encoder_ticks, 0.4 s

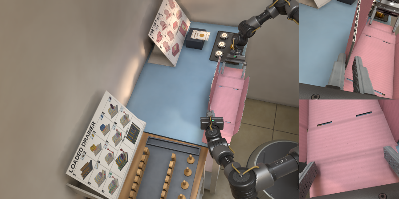R joints 88 57 -121 96 -27 31 -134, 498 -286 858, 1 72 -70, 100 -2 0, 110. L joints 91 45 -118 107 0 9 -106, 562 91 985, 25 -87 -41, -97 -25 -6, 13. Torso joints 733. Base. Camera 440 916 2382, 27 -49 -83, -94 -30 -13
3049,2701,674,3135,1746,2397,524,110,3085,2556,709,3262,2046,2155,848,13,733,0,0,2048

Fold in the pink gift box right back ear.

3042,2696,671,3130,1747,2391,521,110,3084,2553,713,3256,2047,2158,855,34,733,0,0,2048
